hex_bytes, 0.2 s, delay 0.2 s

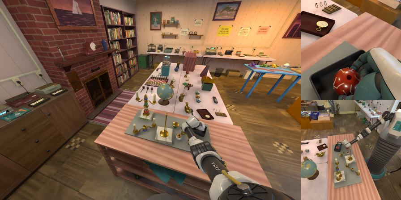R 413 730 600, -1 91 40, 100 1 1, 36, tips 14 11 124, 14 79 126, 6 45 62, -10 42 56, -22 42 51. Base. Camera 1556, 0 58 81, 100 0 0

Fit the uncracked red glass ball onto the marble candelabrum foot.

8457FF76A7F57FE81D8128048188008067F28038008008258008098318007FE81E800800800
